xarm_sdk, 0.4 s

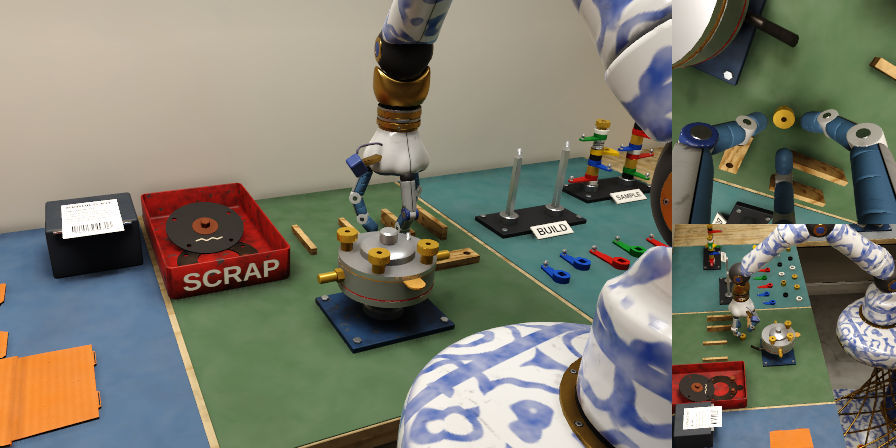R 545 -141 60, -1 0 -100, 97 -25 -1, 37, tips 0 -26 147, 23 13 146, -23 13 147. Base. Camera -65 379 429, 75 -52 -42, -56 -83 3
arm.set_servo_cartesian([544.7, -141.1, 60.4, -179.6, 0.0, 75.7])
arm.set_gripper_position(220)
arm.move_thumb(0.0, -26.2, 146.6)
arm.move_index(23.0, 13.0, 146.5)
arm.move_middle(-23.1, 13.4, 146.6)
base.move(0.0, 0.0, 0.0)

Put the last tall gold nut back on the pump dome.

arm.set_servo_cartesian([545.0, -140.9, 55.6, -180.0, -0.2, 83.7])
arm.move_thumb(0.0, -25.6, 146.8)
arm.move_index(23.4, 12.6, 146.7)
arm.move_middle(-23.2, 13.4, 146.5)
base.move(-0.1, -0.1, 0.0)
